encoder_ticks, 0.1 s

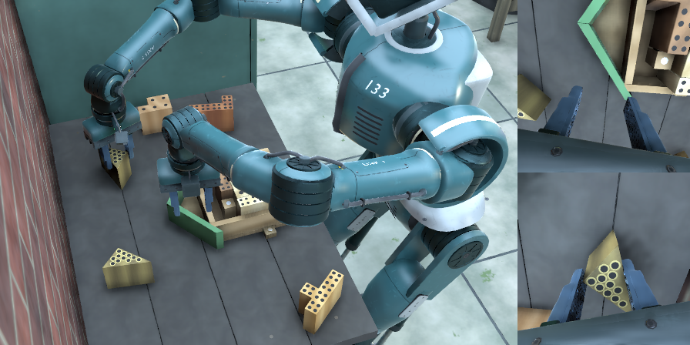R joints 89 36 -98 74 -89 82 -71, 561 -228 64, 0 0 -100, 95 32 0, 43. L joints 108 11 -112 89 -72 73 -27, 453 4 118, 0 0 -100, -99 15 0, 50. Torso joints 368. Base. Camera 613 875 1147, -22 -65 -73, -95 32 0
3060,2453,934,2884,1038,2976,1245,43,3272,2178,776,3064,1234,2879,1740,50,368,0,0,2048

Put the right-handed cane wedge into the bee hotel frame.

3061,2454,935,2885,1038,2977,1245,33,3266,2162,742,2933,1271,2883,1906,50,367,0,0,2048
